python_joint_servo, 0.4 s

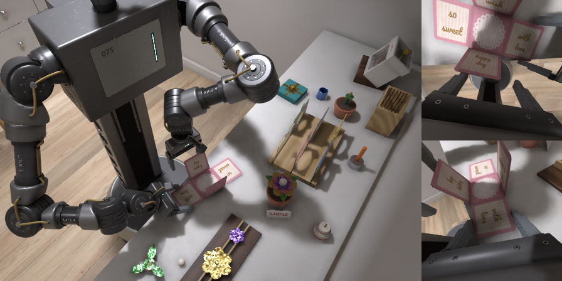R joints 20 33 -44 112 -58 -22 -139, 381 -57 815, 11 74 -66, 99 -14 0, 87. L joints 89 -7 -116 126 -70 -17 35, 299 30 874, 3 0 -100, -10 -100 0, 98. Torso joints 779. Camera 823 -320 1806, -45 40 -80, 67 74 0
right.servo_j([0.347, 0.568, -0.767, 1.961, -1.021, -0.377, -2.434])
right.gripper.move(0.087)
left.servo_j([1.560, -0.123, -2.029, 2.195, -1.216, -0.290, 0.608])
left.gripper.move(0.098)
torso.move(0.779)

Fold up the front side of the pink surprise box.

right.servo_j([0.345, 0.565, -0.771, 1.952, -1.020, -0.382, -2.443])
right.gripper.move(0.081)
left.servo_j([1.582, -0.053, -2.040, 2.008, -1.162, -0.246, 0.357])
torso.move(0.781)
